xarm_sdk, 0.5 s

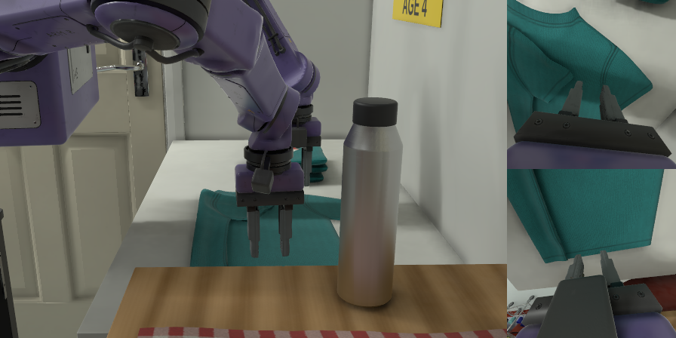R 410 -183 64, 1 0 -100, 100 -5 1, 34. L 505 123 64, 1 0 -100, 100 -4 1, 34. Base. Camera 299 -948 425, 11 95 -30, 99 -12 0
right.set_servo_cartesian([409.9, -182.8, 63.7, 179.3, 0.0, 87.3])
right.set_gripper_position(308)
left.set_servo_cartesian([505.4, 123.0, 63.5, 179.5, 0.1, 87.6])
left.set_gripper_position(308)
base.move(0.0, 0.0, 0.0)

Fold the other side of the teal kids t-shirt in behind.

right.set_servo_cartesian([482.6, -187.4, 52.5, 179.4, 0.0, 87.1])
left.set_servo_cartesian([583.4, 119.5, 52.6, 179.7, 0.1, 87.2])
